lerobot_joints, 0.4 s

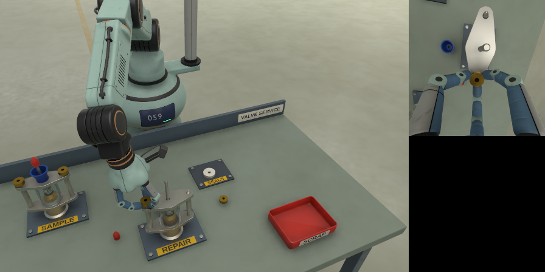R joints 21 50 65 15 65 -5, 599 -178 969, 1 21 -98, 92 -38 -7, 23, tips 0 -20 145, 17 10 146, -15 9 144. Torso joints 315. Base. Camera 1126 -243 1566, -73 31 -61, 40 92 0
{"j1.pos": 21.0, "j2.pos": 50.2, "j3.pos": 64.6, "j4.pos": 14.6, "j5.pos": 65.3, "j6.pos": -4.8, "grip.pos": 16, "thumb_x.pos": 0.0, "thumb_y.pos": -20.4, "thumb_z.pos": 145.3, "index_x.pos": 17.5, "index_y.pos": 10.4, "index_z.pos": 145.8, "middle_x.pos": -14.8, "middle_y.pos": 9.4, "middle_z.pos": 143.6, "t1.pos": 314.6, "forward.pos": 0.0, "left.pos": 0.0, "turn_left.pos": 0.0}

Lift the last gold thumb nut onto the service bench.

{"j1.pos": 21.0, "j2.pos": 50.2, "j3.pos": 64.4, "j4.pos": 14.9, "j5.pos": 65.4, "j6.pos": -55.3, "grip.pos": 6, "thumb_x.pos": 0.0, "thumb_y.pos": -14.3, "thumb_z.pos": 142.4, "index_x.pos": 8.3, "index_y.pos": 3.2, "index_z.pos": 139.6, "middle_x.pos": -9.5, "middle_y.pos": 6.6, "middle_z.pos": 142.2, "t1.pos": 314.5, "forward.pos": 0.0, "left.pos": 0.0, "turn_left.pos": 0.0}
